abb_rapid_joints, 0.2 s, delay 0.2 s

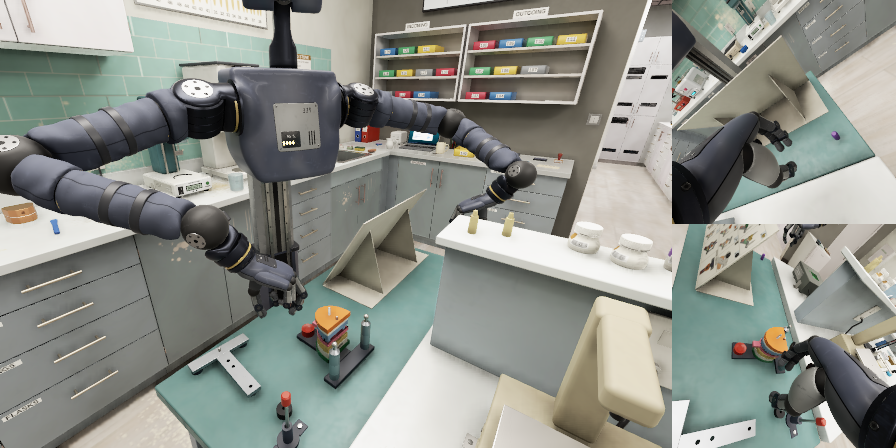R joints 55 70 -84 123 82 -40 -28, 381 -194 165, 1 -1 -100, 29 96 0, 41, tips 15 19 124, 23 75 125, 6 75 125, -10 40 67, -21 39 59. L joints 59 72 -78 88 106 -100 -140, 361 440 171, 0 -1 -100, 90 44 0, 23, tips 15 -28 124, 24 -66 126, 6 -66 125, -10 -40 66, -21 -39 59. Torso joints 904. Base. Camera 867 -377 566, -77 51 -39, 55 84 1
T_ROB_R: MoveAbsJ [55.0,70.5,-83.5,122.6,81.6,-39.7,-27.9], vmax, fine, tool0;
T_ROB_R: g_MoveTo 41.0;
T_ROB_R: Set_thumb [14.9,18.8,124.3];
T_ROB_R: Set_index [23.4,74.6,125.3];
T_ROB_R: Set_middle [6.4,75.0,125.1];
T_ROB_R: Set_ring [-10.0,40.0,66.5];
T_ROB_R: Set_little [-21.0,39.3,59.5];
T_ROB_L: MoveAbsJ [58.9,72.5,-78.5,87.8,105.6,-99.8,-140.4], vmax, fine, tool0;
T_ROB_L: g_MoveTo 23.2;
T_ROB_L: Set_thumb [15.3,-27.8,124.1];
T_ROB_L: Set_index [23.6,-66.3,125.8];
T_ROB_L: Set_middle [6.1,-65.8,125.2];
T_ROB_L: Set_ring [-9.9,-40.4,66.1];
T_ROB_L: Set_little [-21.1,-39.2,59.4];
Set_torso [904.3];
Set_base [0.0,0.0,0.0];

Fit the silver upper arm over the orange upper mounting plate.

T_ROB_R: MoveAbsJ [36.0,75.9,-72.2,131.9,36.5,-40.0,32.2], vmax, fine, tool0;
T_ROB_R: g_MoveTo 41.1;
T_ROB_R: Set_thumb [15.1,19.3,124.5];
T_ROB_R: Set_index [23.1,74.1,125.3];
T_ROB_R: Set_middle [6.4,75.4,125.2];
T_ROB_R: Set_ring [-10.0,40.0,66.7];
T_ROB_R: Set_little [-20.7,39.3,59.5];
T_ROB_L: MoveAbsJ [58.9,72.5,-78.5,87.8,105.5,-99.7,-140.4], vmax, fine, tool0;
T_ROB_L: Set_thumb [15.4,-27.6,124.1];
T_ROB_L: Set_middle [6.1,-66.0,125.2];
T_ROB_L: Set_ring [-10.0,-40.6,66.0];
T_ROB_L: Set_little [-21.4,-39.1,58.9];
